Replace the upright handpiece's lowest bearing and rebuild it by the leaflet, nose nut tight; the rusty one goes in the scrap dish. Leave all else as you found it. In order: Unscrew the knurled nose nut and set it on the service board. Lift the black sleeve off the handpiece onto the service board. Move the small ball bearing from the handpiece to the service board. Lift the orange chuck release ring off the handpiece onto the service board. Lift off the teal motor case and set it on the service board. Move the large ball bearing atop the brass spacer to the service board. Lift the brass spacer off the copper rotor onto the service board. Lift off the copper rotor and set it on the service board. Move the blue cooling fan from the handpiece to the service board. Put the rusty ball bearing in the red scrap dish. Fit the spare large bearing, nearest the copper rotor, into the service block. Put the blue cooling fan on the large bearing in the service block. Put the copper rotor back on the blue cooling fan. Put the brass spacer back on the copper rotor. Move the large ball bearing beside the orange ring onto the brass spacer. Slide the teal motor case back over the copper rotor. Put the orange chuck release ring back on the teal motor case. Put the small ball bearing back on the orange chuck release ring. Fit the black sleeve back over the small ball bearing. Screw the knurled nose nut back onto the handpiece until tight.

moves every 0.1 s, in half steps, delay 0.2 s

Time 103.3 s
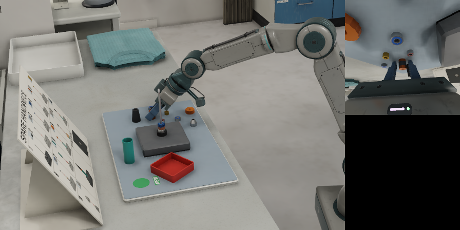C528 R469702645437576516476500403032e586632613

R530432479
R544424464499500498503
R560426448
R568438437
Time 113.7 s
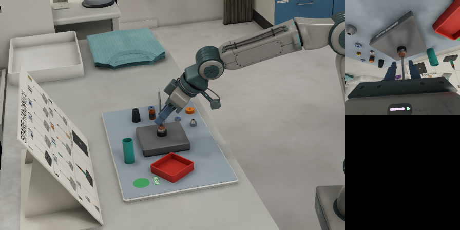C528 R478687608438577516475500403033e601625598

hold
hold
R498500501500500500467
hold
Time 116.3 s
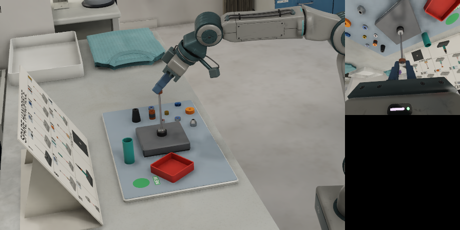C528 R478661608437576516475500403018e602625598

R517480420
R519512407
R518544408
R518562417
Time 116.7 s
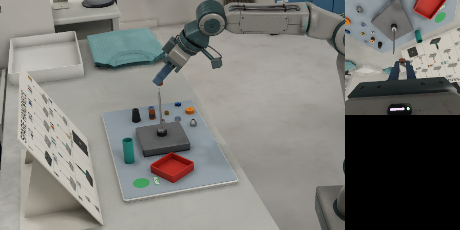C528 R480653598437576516475500403018e603624595

R516578429
R513586438
R511590446
R512588452
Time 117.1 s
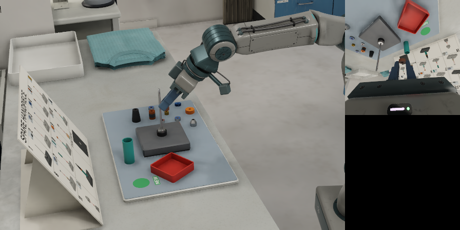C528 R483665581437576516475500403018e606624591

R508578466
R504568479
R502550492
R501532497
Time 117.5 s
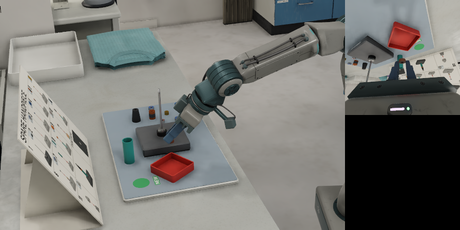C528 R485683571437576516475500403018e604624590

R500514500
hold
hold
hold
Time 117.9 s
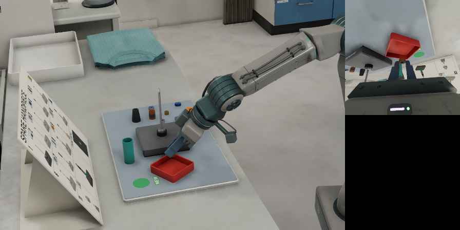C528 R485690570437576515476500403018e602624590

R500514500
R501530502
R500540500
R500538500
R502532499
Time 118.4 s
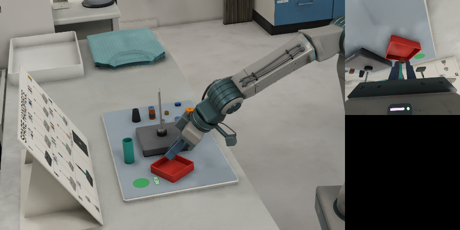C528 R485693570437576515476500403018e602625590

R500522500
R500516500
R500514500
R501508502
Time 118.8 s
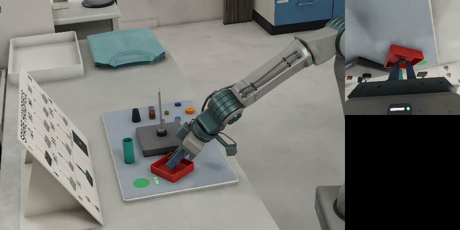C528 R486700570437576515476500403018e599625591

hold
hold
R500500500500500500500
hold
hold
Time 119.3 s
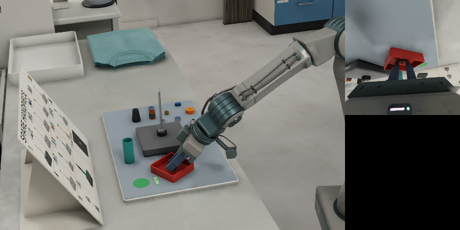C528 R485701570437576515476499403018e599625591

hold
R500500500500500500511
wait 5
R500478500
R500454504501500497500
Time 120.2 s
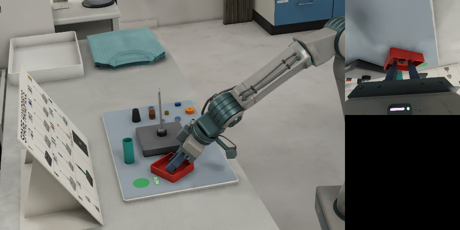C528 R485701570437576515476500403029e599625591

R503428519
R506420540500500500505
R512438571
R518468598
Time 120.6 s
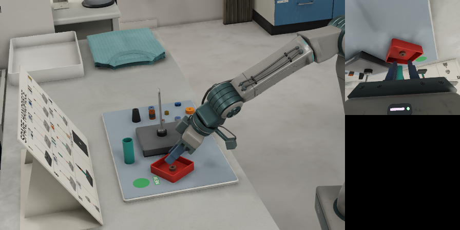C528 R486693571438577516476500403029e602624590

R520490615
R523496615
R523498615
R520500615
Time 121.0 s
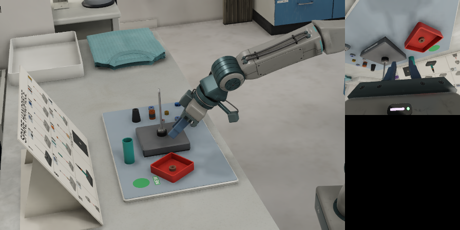C528 R489684592437576515476500403034e613623589

R507500615
R488502614
R466504612
R452502607
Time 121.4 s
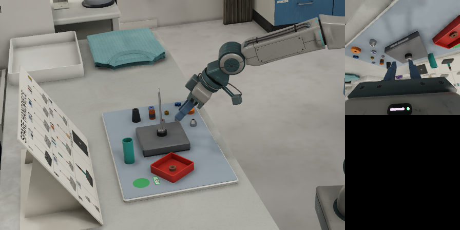C528 R492684616437576516476500403034e612623592

R444504602
R442504601
R441502599
R441504596
